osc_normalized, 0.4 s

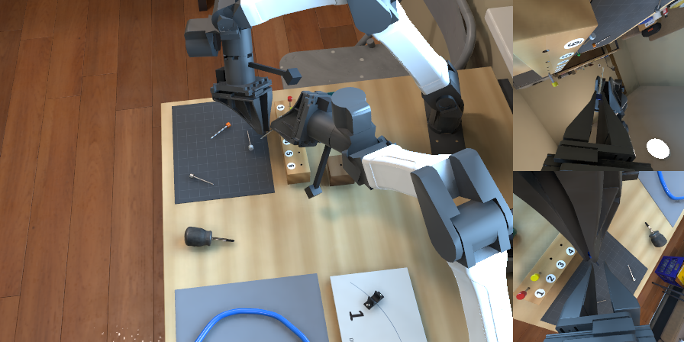R 436 -213 90, -6 51 -86, 50 76 41, 18. L 408 -204 103, 71 -67 -22, 65 51 56, 8. Camera 364 576 1045, 7 -58 -81, -100 -4 -5

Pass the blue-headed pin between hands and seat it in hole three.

[0.100, -0.108, 0.011, -0.033, 0.078, -0.202, 0.51, -0.041, -0.064, 0.012, 0.001, 0.244, 0.006, 1.00]
